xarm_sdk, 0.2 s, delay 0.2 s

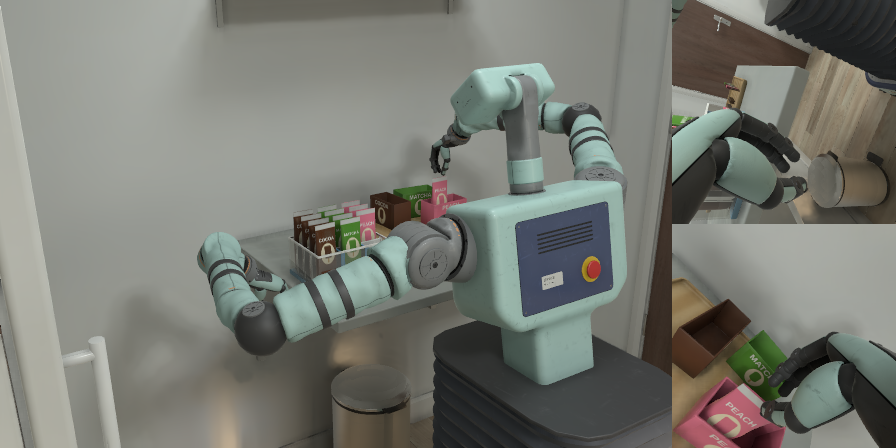R 685 -270 181, 7 0 -100, 100 -1 7, 13, tips 12 26 104, 20 52 105, 5 52 105. L 433 376 21, 32 -16 -93, 23 97 -8, 13, tips 12 -27 104, 21 -53 105, 5 -52 105. Base. Camera -855 918 701, 83 -45 -33, -49 -87 -2
right.set_servo_cartesian([685.4, -269.8, 180.6, 175.9, -0.2, 89.5])
right.set_gripper_position(141)
right.move_thumb(12.4, 26.3, 104.1)
right.move_index(19.6, 52.0, 104.9)
right.move_middle(5.1, 52.5, 105.1)
left.set_servo_cartesian([433.3, 375.5, 20.8, -175.0, 20.6, 168.2])
left.set_gripper_position(141)
left.move_thumb(12.2, -26.6, 104.0)
left.move_index(20.5, -52.5, 104.9)
left.move_middle(5.3, -52.5, 104.8)
base.move(0.0, 0.0, 0.0)

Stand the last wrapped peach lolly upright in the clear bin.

right.set_servo_cartesian([686.5, -269.9, 165.4, 176.0, -0.1, 91.5])
right.set_gripper_position(99)
right.move_thumb(12.4, 29.3, 104.1)
right.move_index(19.6, 49.5, 104.9)
right.move_middle(5.1, 49.0, 105.0)
left.set_servo_cartesian([433.3, 375.6, 20.7, -175.0, 20.6, 168.2])
left.set_gripper_position(147)
left.move_thumb(12.2, -26.5, 104.0)
left.move_index(20.5, -52.6, 104.9)
left.move_middle(5.3, -52.7, 104.9)
